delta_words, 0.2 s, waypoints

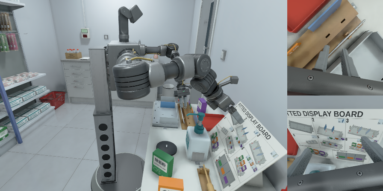R 366 316 589, 69 72 9, 13 0 -99, 110. L 305 516 1070, 16 93 -34, -89 -1 -45, 26. Base. Camera 607, 0 38 93, 100 -1 0

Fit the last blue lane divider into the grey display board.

R right 0 L right 18 near 24 tipnear 2 cw 9 B500500500
